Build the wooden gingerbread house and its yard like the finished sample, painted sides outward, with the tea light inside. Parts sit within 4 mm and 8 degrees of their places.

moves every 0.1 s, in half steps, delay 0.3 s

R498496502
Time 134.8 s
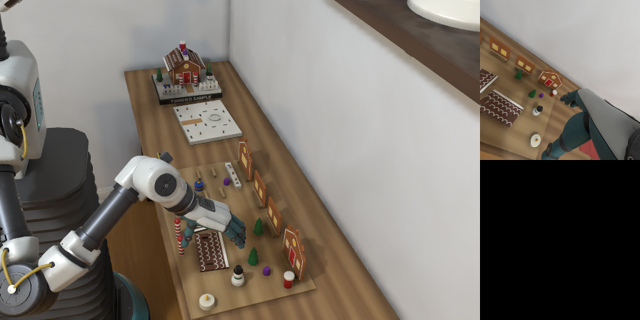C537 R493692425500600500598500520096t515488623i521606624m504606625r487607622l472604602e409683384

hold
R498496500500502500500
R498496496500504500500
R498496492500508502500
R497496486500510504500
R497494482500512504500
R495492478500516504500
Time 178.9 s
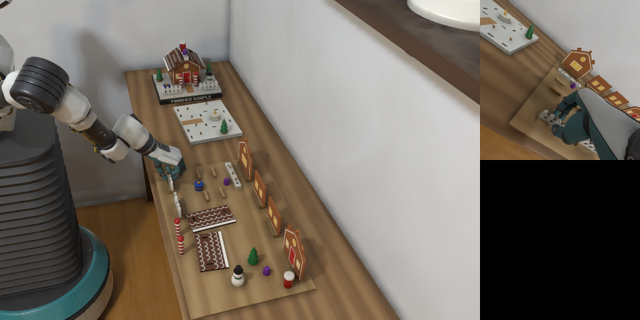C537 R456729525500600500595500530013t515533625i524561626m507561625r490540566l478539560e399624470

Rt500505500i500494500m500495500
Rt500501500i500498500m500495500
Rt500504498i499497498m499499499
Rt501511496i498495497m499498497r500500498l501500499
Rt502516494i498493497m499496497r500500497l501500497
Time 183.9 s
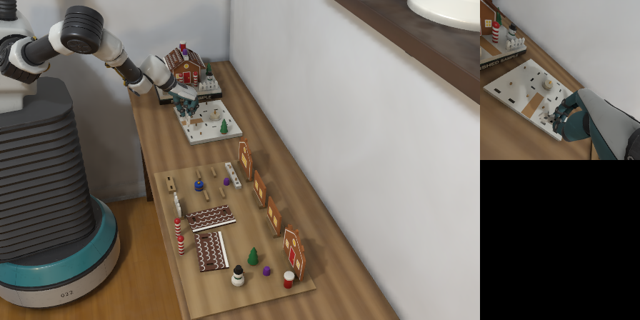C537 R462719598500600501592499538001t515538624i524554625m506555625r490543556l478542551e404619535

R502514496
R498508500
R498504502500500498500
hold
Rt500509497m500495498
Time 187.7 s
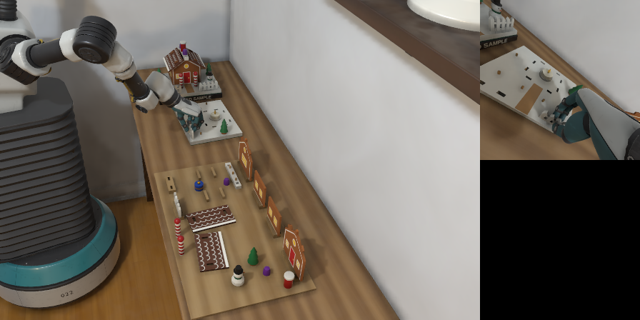C537 R465731595500600501595499531010t514534624i524558626m507559625r490543556l478542551e410626538

R498486502r500500502l501499504
R494474502500498500500r500500502l501499504
R488458503500494500500r500500502
R484446505500490500500t500498500i500502500m500502500r500500502
R480440505498486500500r500500502
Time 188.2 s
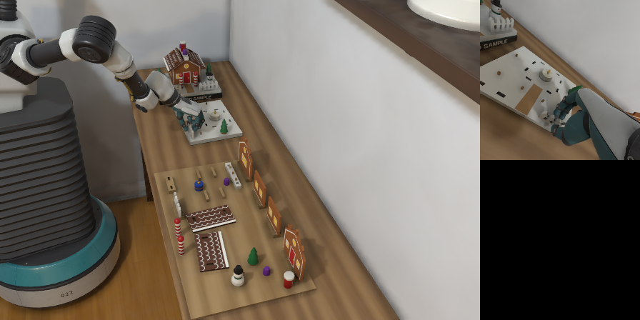C537 R465731595500600501595499531018t515531624i524563626m507563625r490541562l478540557e410626538

R478446505498486500500r500500502
R480460505498488500500
R486478505500492500500
R492488504
hold
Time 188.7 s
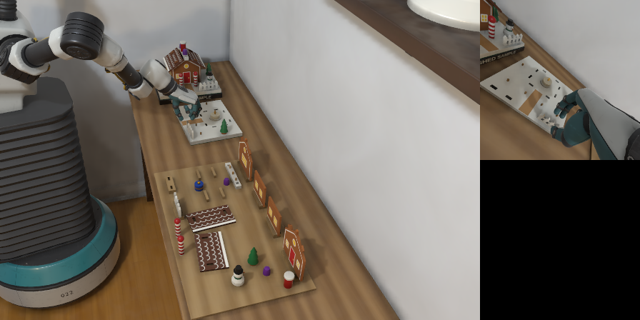C537 R461718596500600501592499540022t515528624i524566626m507566625r490541565l479539560e403621530

hold
hold
B500498500
B498494498
B496487495
R498498496500500500500 B494480493
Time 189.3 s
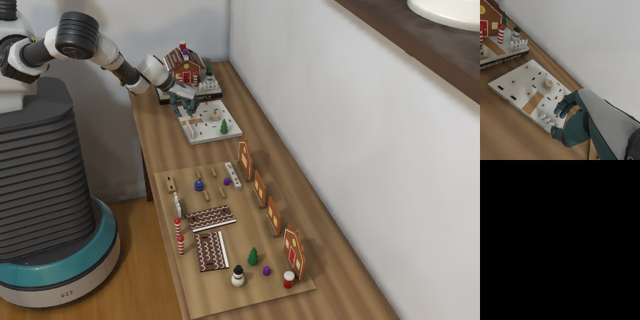C537 R460716597500600501590499543023t515528624i524566626m507566625r490541566l479539560e402620530

B493473491
B491467488
R498496502 B489462486
B487458485
B486454484
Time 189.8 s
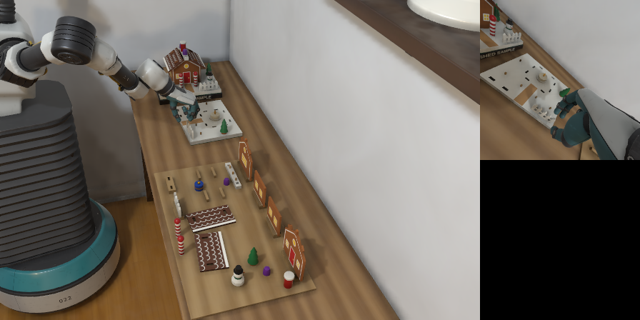C537 R461717586500600501591500541023t515528624i524566626m507566625r490541566l479539560e402621519

B486452483
B486451482
B486451482
B486451483
B486452483
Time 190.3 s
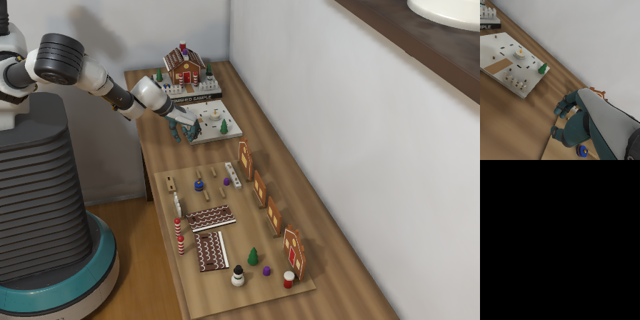C537 R464716554500600501593500536023t515528624i524566626m507566625r490541566l479539560e402620491

B487455484
B488459485
B489464487
B491469489
B493475491
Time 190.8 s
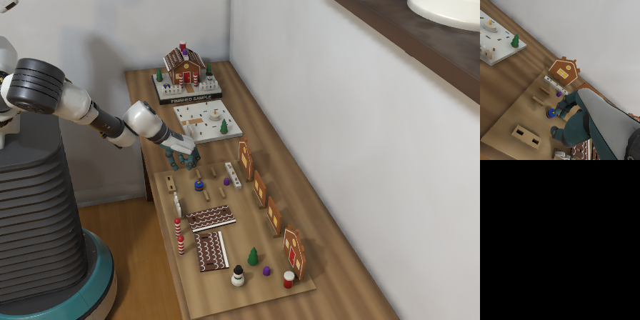C537 R466717518500600501595500530023t515528624i524566626m507566625r490541566l479539560e400620460

B495482493
B496488496
hold
hold
hold
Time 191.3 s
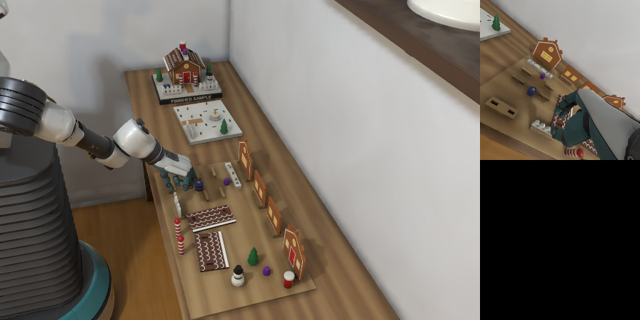C537 R466717496500600501597500526023t515528624i524566626m507566625r490541566l479539560e397620441

hold
hold
hold
hold
hold
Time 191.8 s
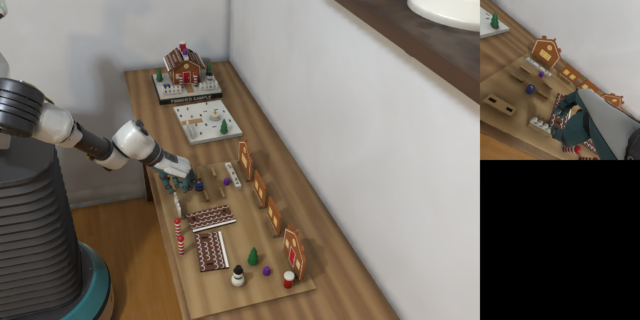C537 R465716495500600500597500526023t515528624i524566626m507566625r490541566l479539560e397620440

hold
R496500502500498500500
R496506504500496500500
R494512504500496500500
R494514506500496500500
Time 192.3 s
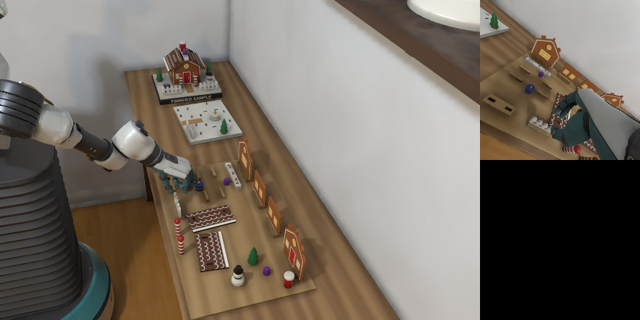C537 R465716495500600501597500526023t515528624i524566626m507566625r490541566l479539560e397620439

R496514504500496500500
R496512504
R498508502
R498504502
hold
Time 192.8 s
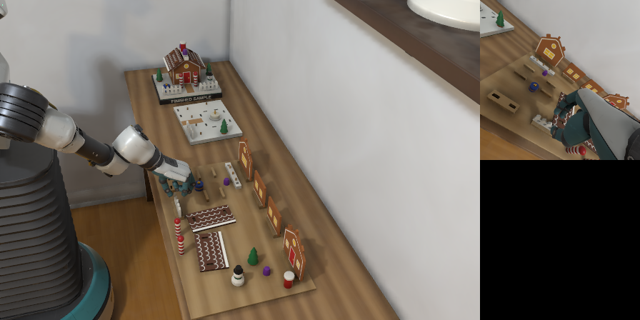C537 R465720496500600501596500529023t515528624i524566626m507566625r490541566l479539560e398622439

hold
hold
R498500502
R498506502
R498516502
R498522502t500505500i500495500m500495500
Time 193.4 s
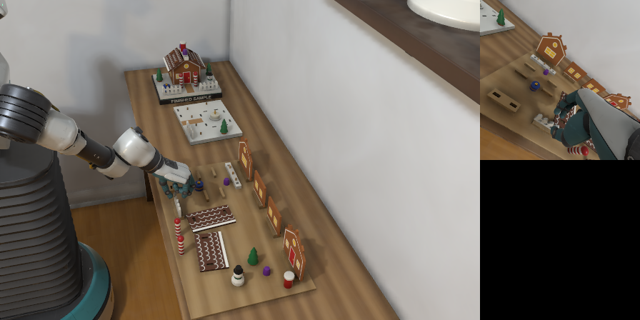C537 R465722496500600501596500529023t515528624i524566626m507566625r490541566l479539560e399623440

R498524502498498500500t500505499i499497499m499498499
R498522500t500504500i500496500m500496500
R496516500t500504499i500497499m500498499
R496510502t500500501i500499500m500498500
Rt500504499i500498499l500500499
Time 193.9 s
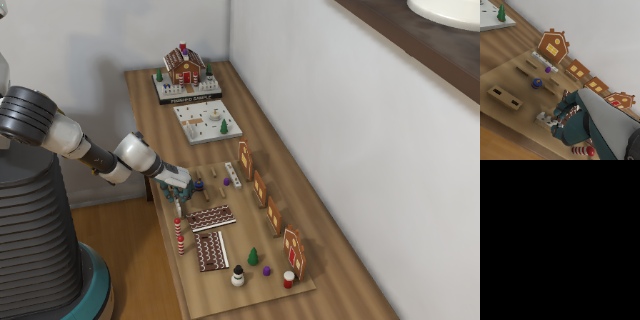C537 R465726496500600500595500530016t515532624i524563625m507563625r490541566l479539560e402625441

Rt500498500i500501500m500501500l501500500
Rt500499500m500500501l501500500
Rt500502501i500497501m500496501
Ri500497501
Rt500505500i500495500m500494500
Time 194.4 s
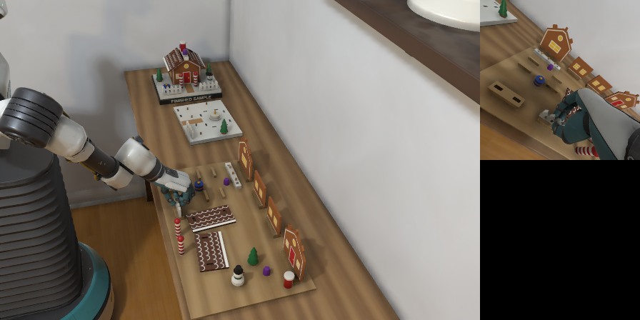C537 R464729496500600500595500530012t515534624i524560625m506561625r490541566l479539559e403626442

Rt500506500i500494500m500494500
R498496500i500494500m500494500
Rt500502499i500499499m500498499
Rt500508497i499497498m499497497r500500499l500500499
Rt501514494i498495497m499495496r500500497l500500498
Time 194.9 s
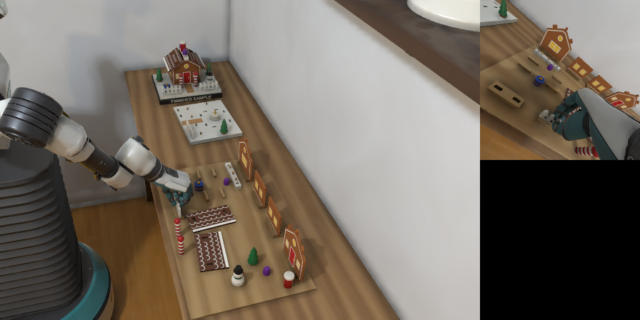C537 R464729496500600500595500530003t515537625i524555626m507555626r490541566l479539559e403626442

Rt501516494i498494497m499493496l500500497
Rr500500497
Ri499493498r500500497l501500497
Rr500500497
Rr500500497l501501498
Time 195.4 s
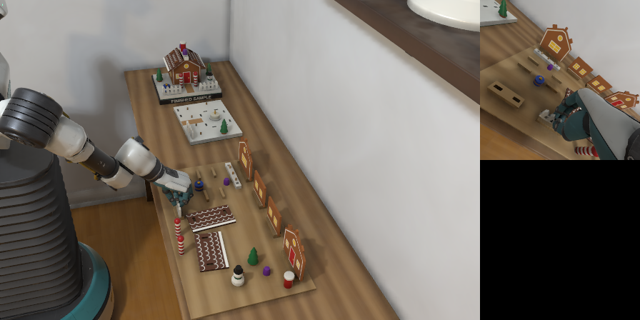C537 R464729496500600500595500530001t515539624i523555625m506555625r490541563l479539557e403626442

Rr500500497l500500498
hold
Rr499501498l500501498
R498490502
R498482502
R498464500500502498500r500501499l500501499
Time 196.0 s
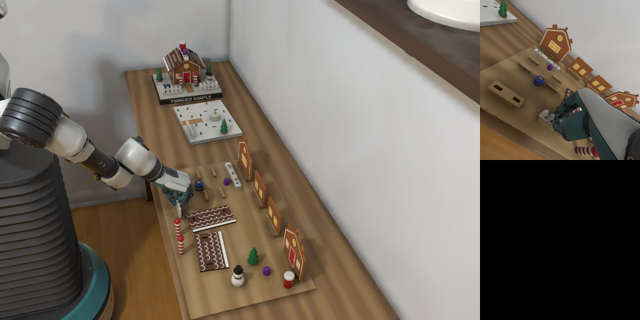C537 R464729496500600500595500530001t515539624i524555626m506555625r491540558l479539553e403626442

R496450500500506500500
R492434498500512500500
R488428495500518500500r500501499
R486432495500524500500
R486444495500526500500
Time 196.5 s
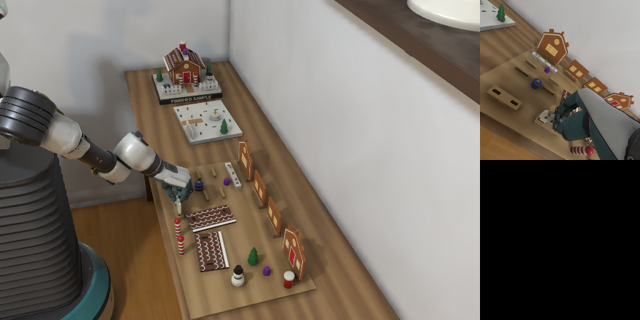C537 R465724496500600500596500528001t515539624i524554625m506555625r490542557l478541551e400624440

R488460495498520500500
R492474496500514500500
R496486498
R498492500
R498496502498500500500
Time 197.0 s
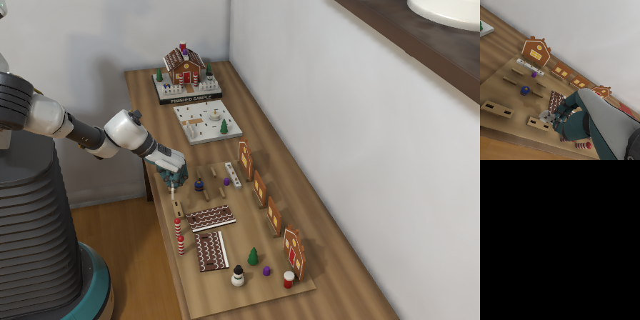C537 R462710494501600500599499511001t515539624i524554625m506555625r490543556l478541551e393615440

hold
hold
hold
B501503503
B505510513
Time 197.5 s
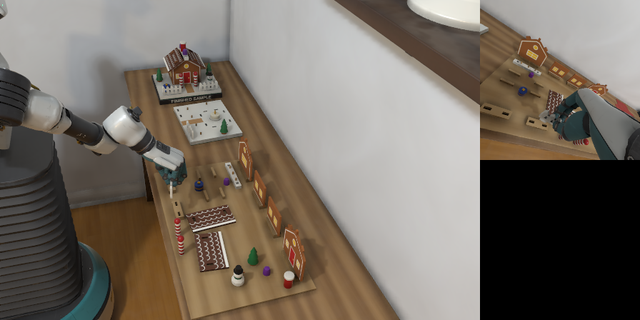C537 R462708494500600500600500508001t515539624i524554625m506555625r490543556l478541551e392614440

R498496504 B510521528
B515533543
B520543555
B523550564
B524555570
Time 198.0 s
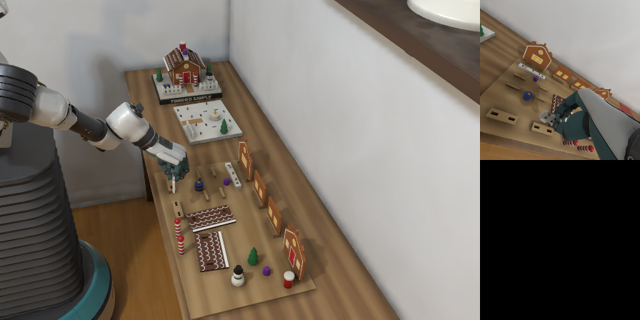C537 R463708503500600501599499512001t515539624i524554625m506555625r490543556l478541551e396613448

B525558575
B525558574
B523555571
B521550565
B519543556
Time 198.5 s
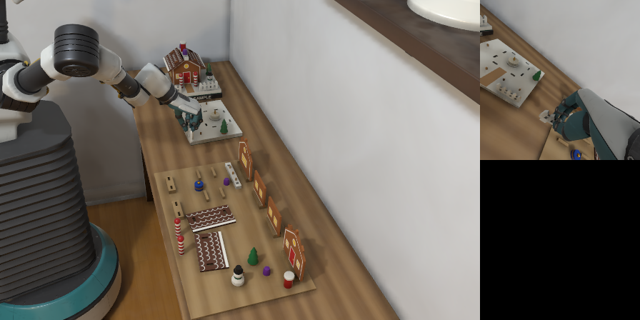C537 R467708568500600500594500535001t515539624i524554625m506555625r490543556l478541551e414613498

B515533543
B510522530
B505511515
hold
hold
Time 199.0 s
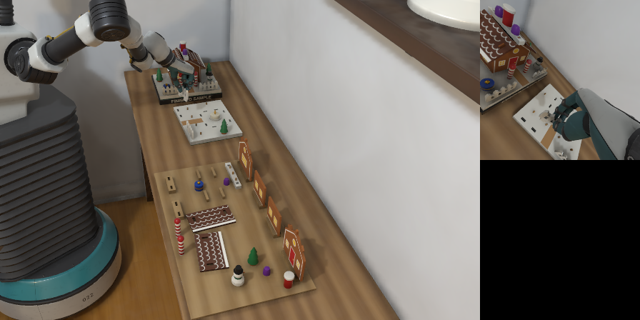C537 R455708628500600500584500555001t515539624i524554625m506555625r490543556l478541551e420614546

Rt502514495i498492497m500493497
hold
hold
R496496502500500500500
hold
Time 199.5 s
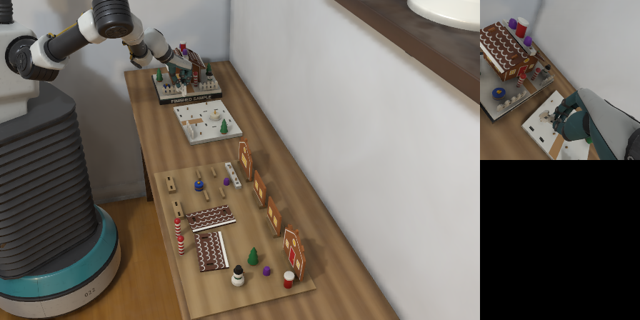C537 R454708633500600500582500557000t515539624i524554625m506555625r490543556l478541551e420614552

hold
R498496500
hold
hold
R496504498500502500500
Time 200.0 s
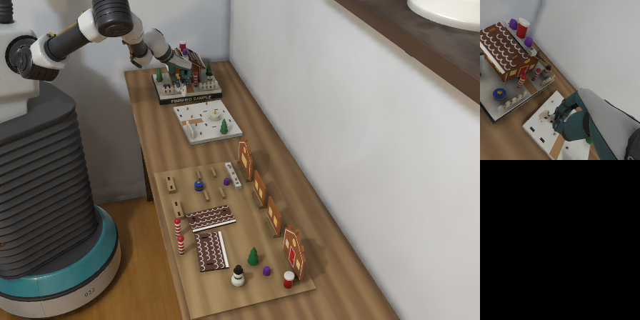C537 R453708634500600500582500557000t515539624i523554625m506555626r490543556l478541551e420614552

R494512496502508498500
R492530494502514498500
R492544492502522498500
R491556489502526498500
R491558489502526496500
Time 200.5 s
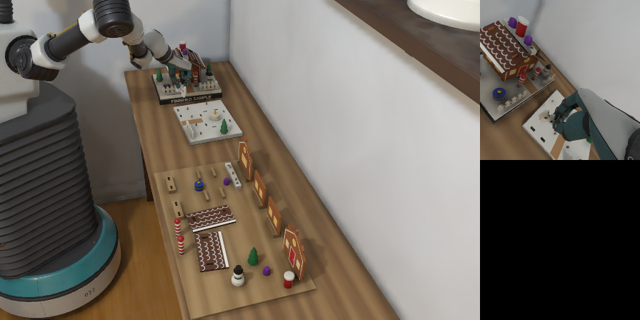C537 R453710633500600501584499555000t515539624i523554625m506555626r490543556l478541551e421615552

R492552492502518498500
R494540494500512498500
R496524496
R496510498
R498502500
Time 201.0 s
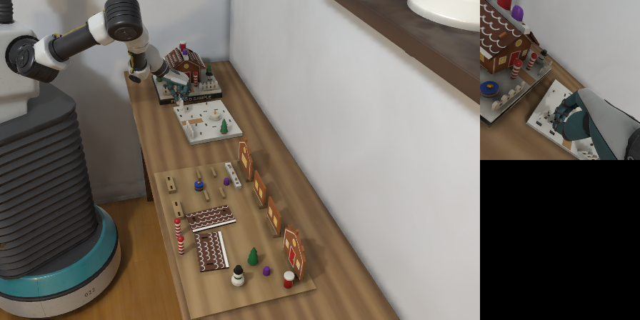C537 R452723631502600502592497538000t515539624i523554625m506555626r490543556l478541551e426620560

hold
hold
hold
hold
hold
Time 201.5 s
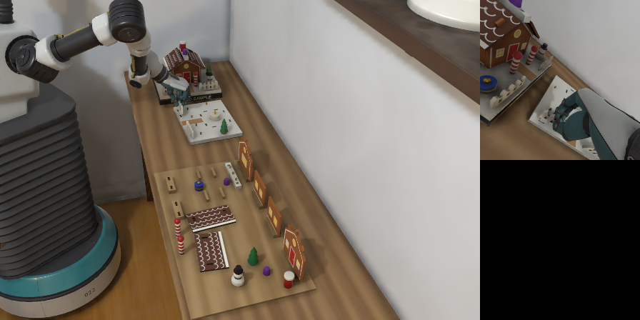C537 R452727631503600502593497536000t515539624i523554625m506555626r490543556l478541551e427622563

hold
R498496498500502500500
R498498498502504500500
R498500496502506500500
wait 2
R498500500
R498502500
R498502500
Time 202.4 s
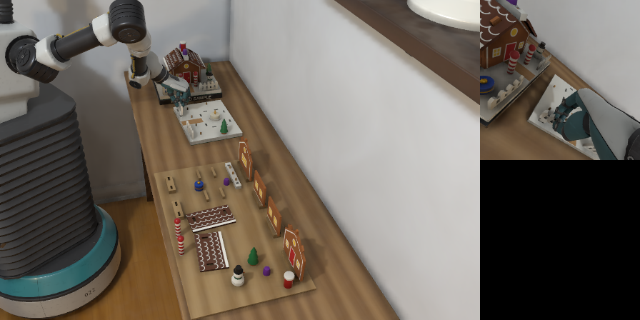C537 R452727630503600503594497533000t515539624i523554625m506555626r490543556l478541551e427622563

R498502500
R498504500
R498506500
R498506500
R498506500
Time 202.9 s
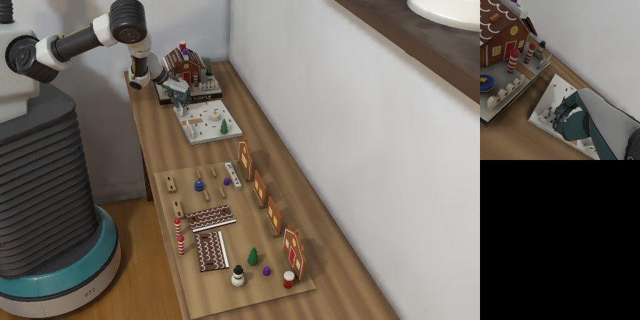C537 R452728630503600503594497533000t515539624i523554625m506555626r490543556l478541551e428623563

R498506500
R498506500
hold
hold
hold
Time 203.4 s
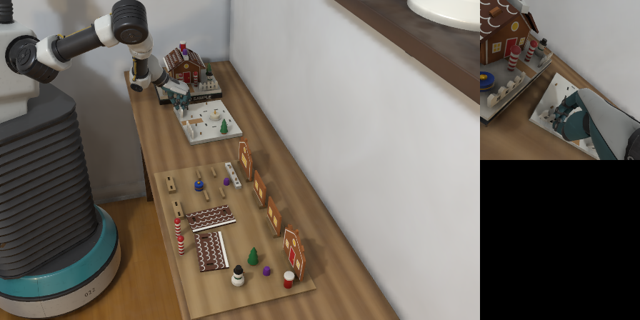C537 R452731630503600503594497533000t515539624i523554625m506555626r490543556l478541551e428624565

Rt501507498i499496499m500496499
Rt499500500i500499500m500499500
Rt500498500i500502500m500502500
Rt500496500i500504500m500504500
Rt500495499i500507499m500507499r500499502l500499501
Rt500495500r500497503l501497503
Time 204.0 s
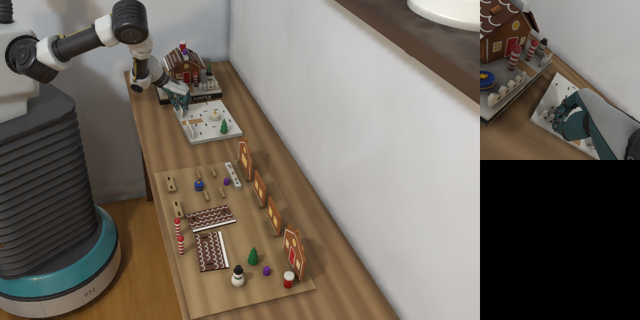C537 R452731630503600503594496533002t515537625i524555626m507555626r490543556l478541551e428624565

Rt500498500i500503500m500503500r500498506l500498505
Rr500499504
R496492500t500498500i500502500m500502500r500500503l500500502
R498484500i500502500r500500502l501500502
R500476496500504500500r500500502
